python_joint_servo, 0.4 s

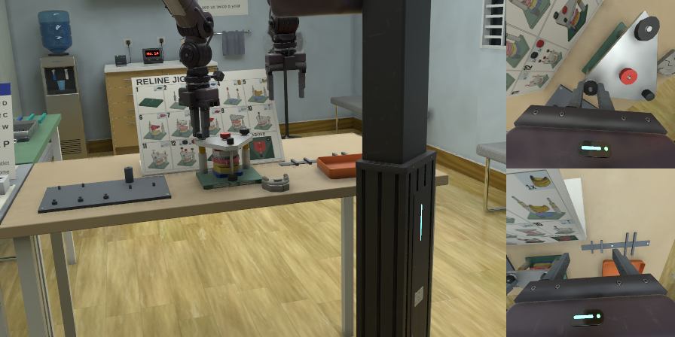R joints 92 64 -117 122 -67 -13 3, 353 -258 196, 0 0 -100, -60 -80 0, 82. L joints 92 5 -130 87 -50 4 -100, 439 23 127, 0 1 -100, -100 6 0, 25. Torso joints 896. Base. Camera -602 1088 413, 61 -75 -26, -78 -62 -5
right.servo_j([1.598, 1.115, -2.049, 2.136, -1.170, -0.231, 0.051])
right.gripper.move(0.082)
left.servo_j([1.604, 0.080, -2.276, 1.513, -0.878, 0.068, -1.753])
left.gripper.move(0.025)
torso.move(0.896)
base.move(0.000, 0.000, 0.000)

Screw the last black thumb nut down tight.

left.servo_j([1.603, 0.082, -2.273, 1.512, -0.882, 0.069, -1.742])
left.gripper.move(0.046)
